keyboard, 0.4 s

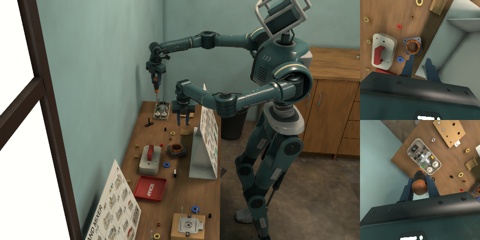R -117 1068 1941, 1 100 2, 80 1 -60, 31. L 34 1092 1571, 0 100 1, 100 0 9, 30. Base. Camera 1275, 1 56 83, 100 -2 0

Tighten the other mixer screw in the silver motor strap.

R> a1 w3 e51 j1 x31
